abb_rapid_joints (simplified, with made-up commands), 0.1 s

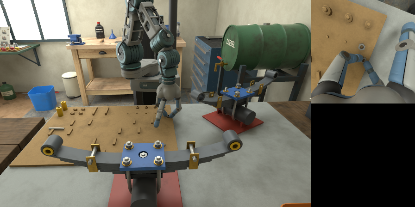R joints 31 -68 18 128 0 34 -25, 448 100 25, 0 1 -100, 48 88 1, 9, tips 0 -14 155, 122 0 140, 0 14 156, -122 0 139. Torso joints 591. Base. Camera 1216 35 487, -89 1 -46, 2 100 -2
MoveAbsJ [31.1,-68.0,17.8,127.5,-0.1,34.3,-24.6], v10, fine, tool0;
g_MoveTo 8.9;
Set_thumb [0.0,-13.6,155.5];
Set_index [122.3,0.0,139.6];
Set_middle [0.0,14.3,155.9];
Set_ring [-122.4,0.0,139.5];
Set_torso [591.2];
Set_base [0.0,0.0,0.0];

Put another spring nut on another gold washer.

MoveAbsJ [31.0,-67.9,18.5,127.5,-0.1,33.8,-24.6], v30, fine, tool0;
g_MoveTo 0.0;
Set_thumb [0.0,4.3,144.7];
Set_index [115.2,0.0,145.2];
Set_middle [0.0,-14.7,136.4];
Set_ring [-115.6,0.0,144.9];
